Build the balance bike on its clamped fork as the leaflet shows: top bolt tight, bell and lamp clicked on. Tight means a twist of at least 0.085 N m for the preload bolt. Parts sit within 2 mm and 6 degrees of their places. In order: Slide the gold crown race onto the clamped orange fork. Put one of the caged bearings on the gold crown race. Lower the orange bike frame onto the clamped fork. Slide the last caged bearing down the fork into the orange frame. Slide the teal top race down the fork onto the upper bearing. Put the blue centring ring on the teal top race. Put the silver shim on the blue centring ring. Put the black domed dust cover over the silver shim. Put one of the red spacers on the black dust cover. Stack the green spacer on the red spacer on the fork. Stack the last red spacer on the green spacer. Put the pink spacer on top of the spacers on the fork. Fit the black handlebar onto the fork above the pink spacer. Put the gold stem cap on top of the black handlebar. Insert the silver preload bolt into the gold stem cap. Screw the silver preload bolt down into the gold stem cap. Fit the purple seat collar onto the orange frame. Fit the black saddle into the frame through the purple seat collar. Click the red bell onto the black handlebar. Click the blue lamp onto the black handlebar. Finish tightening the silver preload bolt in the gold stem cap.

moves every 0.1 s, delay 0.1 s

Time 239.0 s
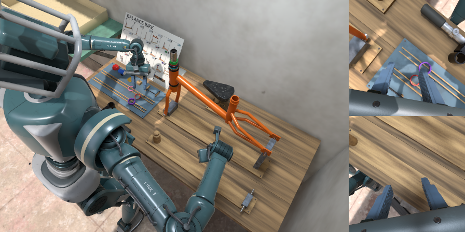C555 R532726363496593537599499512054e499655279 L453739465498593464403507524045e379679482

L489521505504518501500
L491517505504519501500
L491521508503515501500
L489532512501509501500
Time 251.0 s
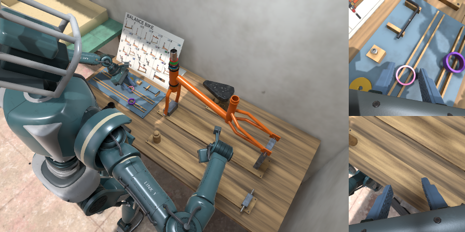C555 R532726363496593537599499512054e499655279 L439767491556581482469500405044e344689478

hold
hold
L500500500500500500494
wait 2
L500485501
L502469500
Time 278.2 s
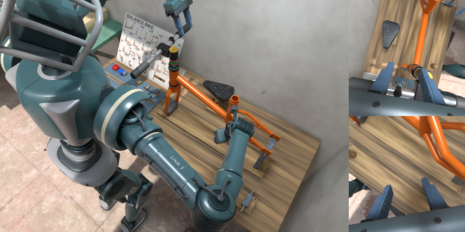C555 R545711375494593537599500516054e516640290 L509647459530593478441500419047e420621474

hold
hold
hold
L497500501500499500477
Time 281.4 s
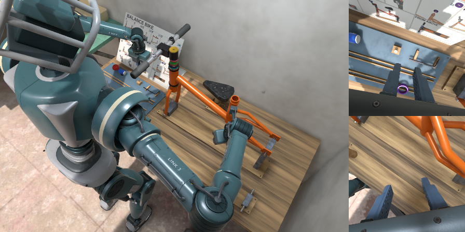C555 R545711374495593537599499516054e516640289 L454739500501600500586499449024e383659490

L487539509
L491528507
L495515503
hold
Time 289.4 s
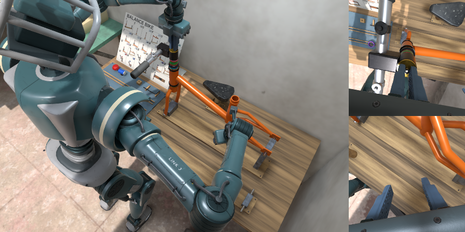C555 R545711374495593537599500516054e516640289 L497661450500600500571500430009e425620469

L497499501500555500500
L497499501500555501500
L497499501500554501500
L497499501500554501500
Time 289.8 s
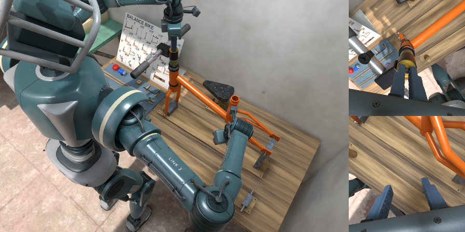C555 R545711374495593537599500516054e516639289 L497661450501600500496500400009e425622470

L497499501500555501500
L497499501500556501500
L497499501500555501500
L497499501500554501500e499497500
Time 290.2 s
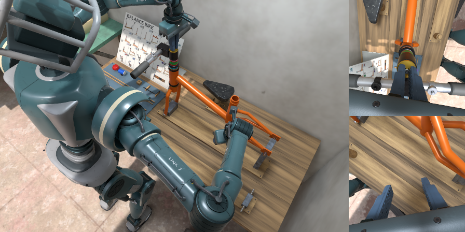C555 R545711374495593537599500516054e516639289 L497661450501600500423500436009e425623470

L497499502500554501500
L498499502500554501500
L498499502500554500500
L498499502500554500500
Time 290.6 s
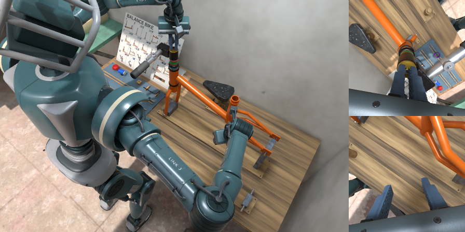C555 R545711374495593537599499516054e516639289 L497661450500600500401500513009e425623470

L498499502501555501500
L498499502501555501500
L498499501500555500500
L498499501500555500500
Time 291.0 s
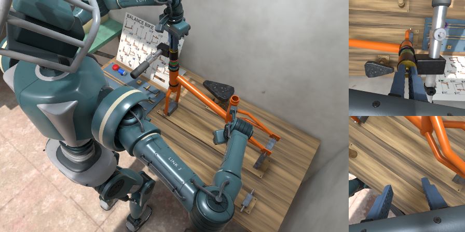C555 R545711374495593537599499516054e516639289 L497661450500600500442500581008e426624470

L498499501500551501500
L498499501500532501500
hold
hold
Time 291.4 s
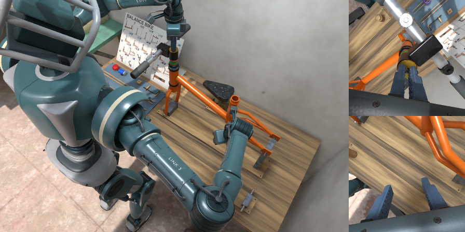C555 R545711374495593537599499516054e516639289 L497661450500600500507500600008e426625470

hold
L498499501501500500510
L498499501501500500506
hold
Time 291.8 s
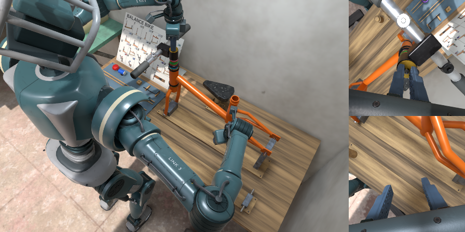C555 R545711374495593537599499516054e516639289 L496661450501600500508500600015e426625470

hold
L500499500500487501500
L500500500500465500500
L500500500500451500500
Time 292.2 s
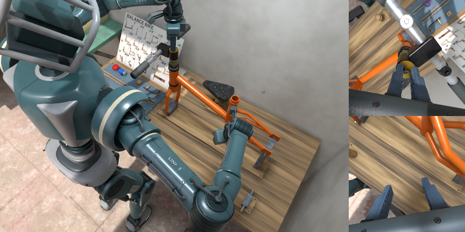C555 R545711374495593537599499516054e516639289 L496661450500600501493499600014e426625470

L500500500500446500500
L500500500500445500500
L500500500500445500500
L500500500500445500500
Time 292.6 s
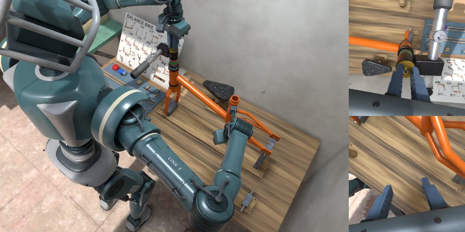C555 R545711374495593537599499516054e516639289 L496661450500600500430500571015e425624470

L500500501500445500500
L500500501501445500500
L500500501501445500500
L500500499500445499500e498493500
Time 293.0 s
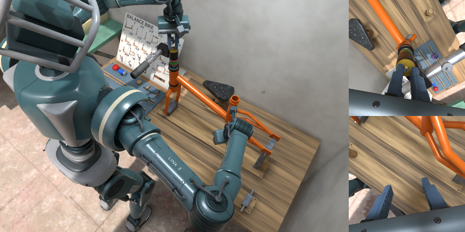C555 R545711374495593537599499516054e516639289 L496661450500600500401500485014e425623470

L500500499500445499500
L500500500500445500500
L500500500500445500500
L500500500500446500500
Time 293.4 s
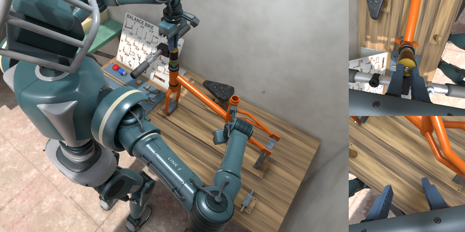C555 R545711374495593537599499516054e516639289 L496661450500600500445500417014e424620470

L500500500500446500500
L500500500500446500500
L500500500501445500500
L500500500500445500500
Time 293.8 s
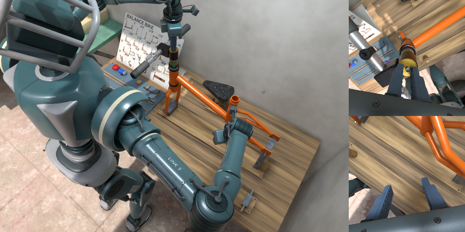C555 R545711374495593537599499516054e516639289 L496661450500600500524500403014e424618469

L500500500500445500500
L500500501500445500500
L500500500500446500500
L500500500500446500500
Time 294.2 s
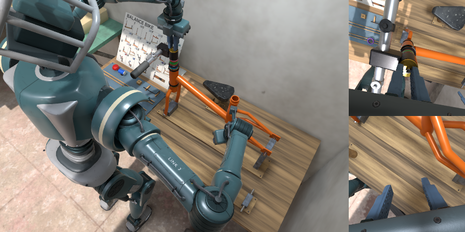C555 R545711374495593537599499516054e516639289 L496661450500600500588500453015e424616469

L500500500501445500500
L500500500501445500500
L500500500500446500500
L500500500500445500500
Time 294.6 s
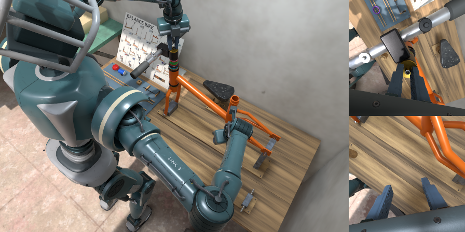C555 R545711374495593537599499516054e516639289 L496661450500600500594500533014e423613468

L500500500500445500500
L500500500500458500500
L500500500500479500500
hold
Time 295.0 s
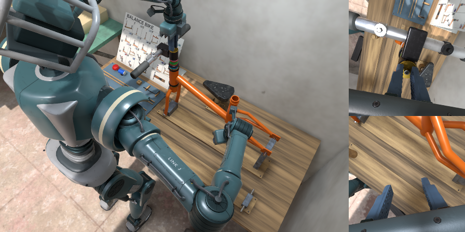C555 R545711374495593537599499516054e516639289 L496661450500600500552500585014e423610467

hold
L500500500500501500485
hold
hold
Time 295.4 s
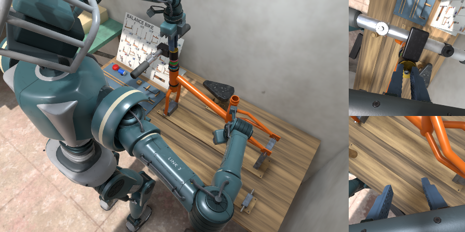C555 R545711374495593537599499516054e516639289 L496661450500600501551500586010e423610467

hold
L500500500500512500500
L500500500500534500500
L500500500499550500500
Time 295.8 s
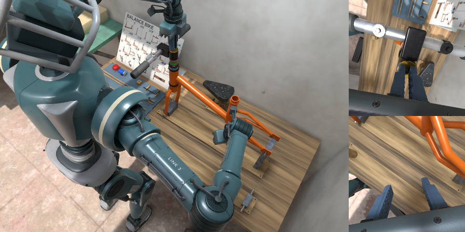C555 R545711374495593537599499516054e516639289 L496661450500600501557499582008e423611467

L500500499499555500500
L499500499500554500500
L499500499500554500500
L498500499500555501500
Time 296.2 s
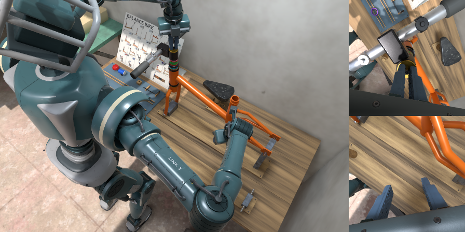C555 R545711374495593537599500516054e516639289 L497661450501600500600499507008e423614468

L498500499500555501500
L497500499500555501500
L497500499500555501500
L497500499500555501500
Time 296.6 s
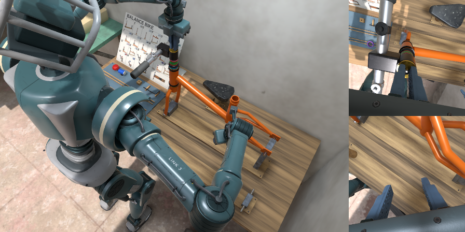C555 R545711374495593537599500516054e516639289 L497661450501600500572500431008e424616469

L496500499500555501500
L496500500500554501500
L496500500500555502500
L496500501500555502500
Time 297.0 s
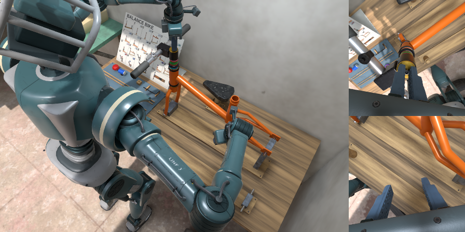C555 R545711374495593537599500516054e516639289 L497661450501600500498500400008e424619469

L496500501500555501500
L496500502501554501500
L496500502501555501500
L496500503501554501500
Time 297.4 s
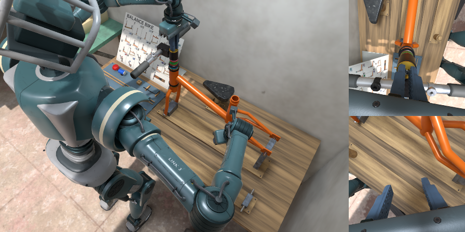C555 R545711374495593537599500516054e516639289 L497661449501600500431501427008e425621470

L496500503500555501500
L497500503501554501500
L497500503501554501500
L498500503501554501500
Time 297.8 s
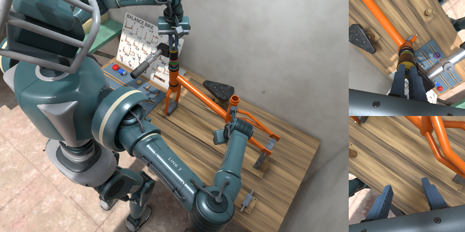C555 R545711374495593537599499516054e516639289 L497661449501600500401501512008e425623470

L498500503501555501500
L498500503500554501500
L499500503500554501500
L499500503501554500500
